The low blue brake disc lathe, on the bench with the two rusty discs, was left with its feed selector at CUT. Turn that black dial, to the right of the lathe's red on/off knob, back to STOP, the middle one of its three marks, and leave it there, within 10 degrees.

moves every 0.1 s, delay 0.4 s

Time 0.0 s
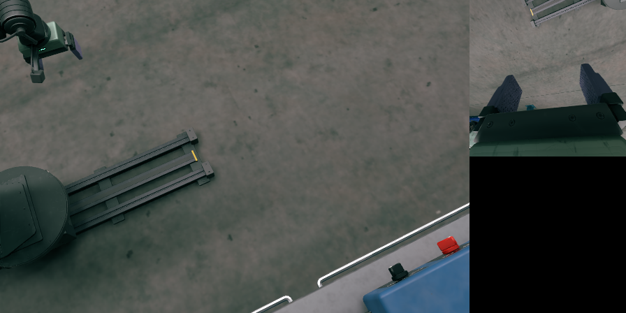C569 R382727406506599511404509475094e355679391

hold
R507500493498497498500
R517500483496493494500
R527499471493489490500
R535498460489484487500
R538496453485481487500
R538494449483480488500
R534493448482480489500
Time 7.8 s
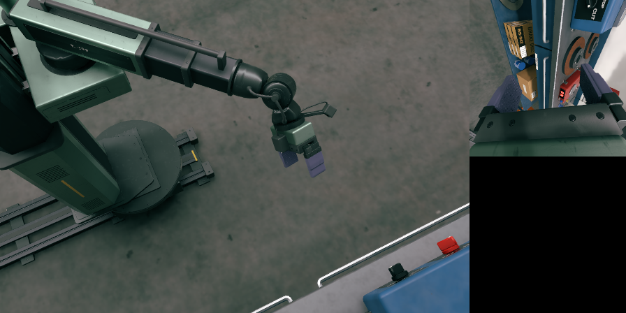C569 R534731329532565432545426451094e495698371

R500525500e500522500
R500525500e500522500
R500525500e500522500
R500526500e500522500
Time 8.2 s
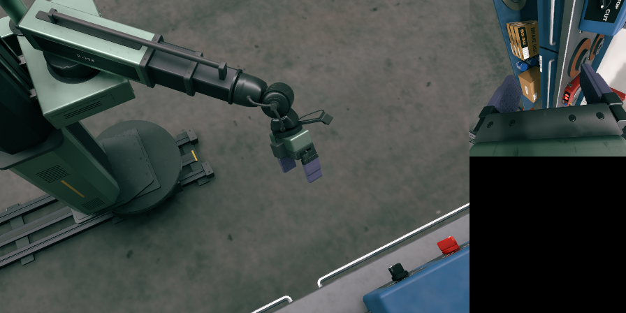C569 R534741329532565432545426451094e495708371

R500526500e500522500
R500525500e500522500
R500526500e500522500
R500525500e500522500
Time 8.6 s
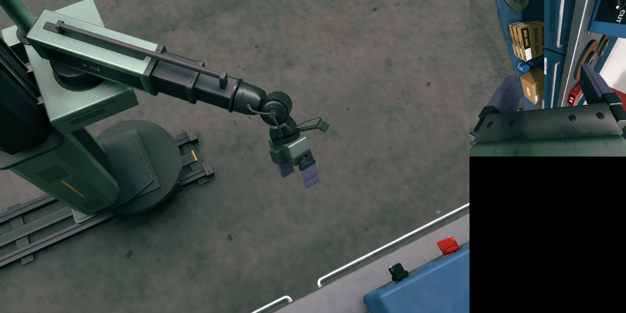C569 R534751329532565432545426451094e495718371

R500526500e500522500
R500525500e500522500
R500524500e500522500
R500525500e500522500
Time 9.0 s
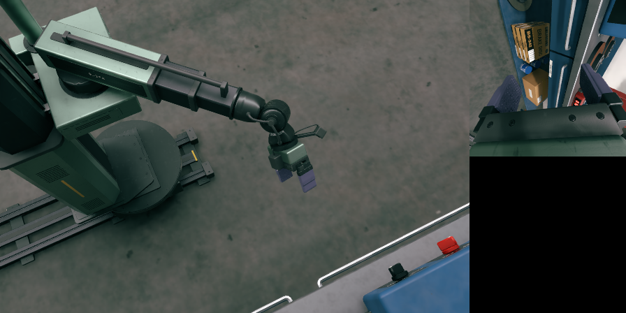C569 R534760329532565432545426451094e495728371

R500525501e500522500
R500523500e500522501
R500518500e499521502
R500513500e499514501
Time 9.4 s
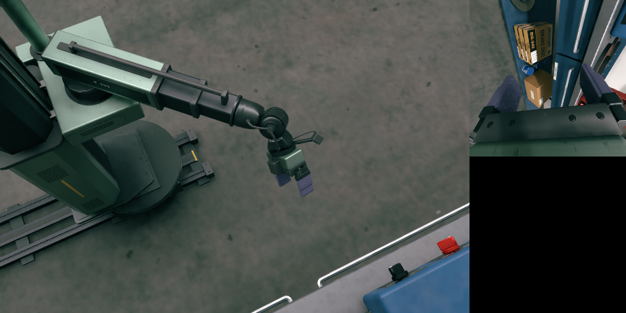C569 R534770329533565431545426451094e495738371

R500507500e500507501
R500502500
hold
hold
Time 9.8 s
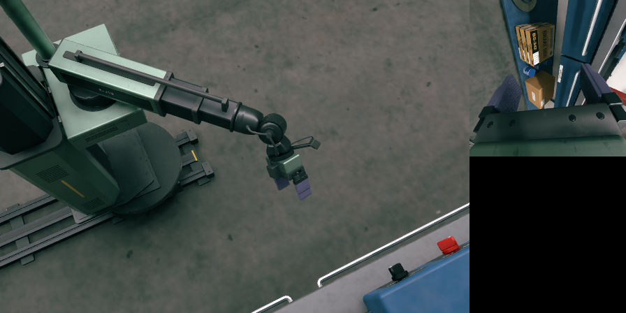C569 R534780329533564431545425452094e495748372

R501499499499500500486
R508495493496500500500
R516490485492500499472
R525484477488499498500
R530479472484499498460
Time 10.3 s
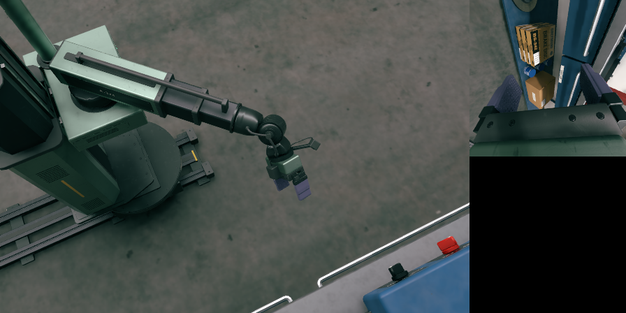C569 R534781329533564431545425452094e495749372

R533476471482499499500
R533474472482498499475
R534473473483497499500
R534473473483497499500
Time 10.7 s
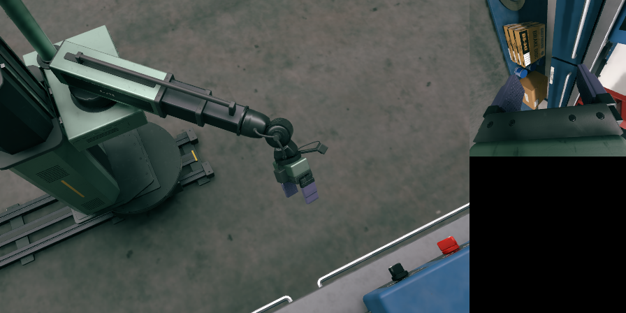C569 R541776323534555424544419461077e501749369

R534473472482497499500
R534474472482497500500
R534476471484497500500
R533477469485497501500
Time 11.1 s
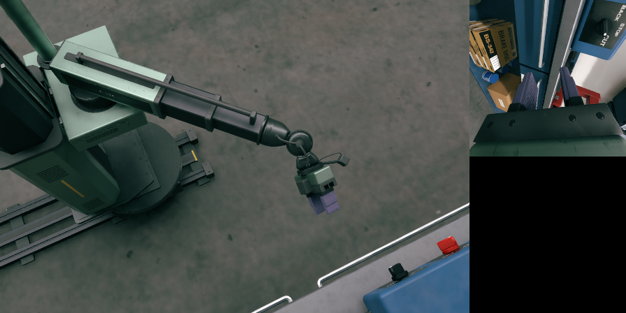C569 R555766310537534414544412484038e514749362

R530481465488499501500
R526486462491500501500
R521492463
R515496466498500500500
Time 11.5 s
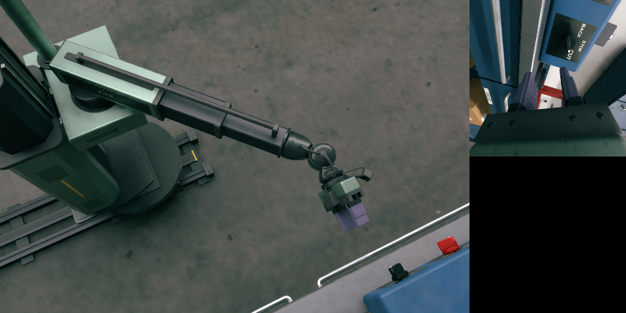C569 R570756298541512409544411508038e527750352

R511498472
R509500479
R506500486
R504500492
